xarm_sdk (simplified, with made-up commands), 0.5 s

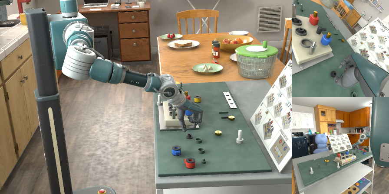R 382 -507 860, 0 0 -100, 98 18 0, 16, tips 15 25 125, 16 69 126, 7 44 74, -10 40 66, -21 39 60. Base. Camera -216 -1800 1548, 29 88 -36, 94 -33 -5
arm.set_servo_cartesian([381.7, -506.5, 860.1, 179.8, -0.1, 100.1])
arm.set_gripper_position(143)
arm.move_thumb(14.7, 25.1, 124.5)
arm.move_index(15.5, 68.9, 125.9)
arm.move_middle(6.7, 43.7, 73.7)
arm.move_ring(-9.7, 40.2, 66.0)
arm.move_little(-21.0, 38.7, 59.9)
base.move(0.0, 0.0, 0.0)

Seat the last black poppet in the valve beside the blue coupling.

arm.set_servo_cartesian([382.2, -505.6, 840.7, 179.8, -0.1, 100.1])
arm.set_gripper_position(145)
arm.move_thumb(15.0, 24.8, 124.5)
arm.move_index(15.0, 69.4, 125.1)
arm.move_middle(6.3, 43.8, 73.5)
arm.move_ring(-9.7, 40.2, 65.5)
arm.move_little(-20.7, 38.7, 59.9)
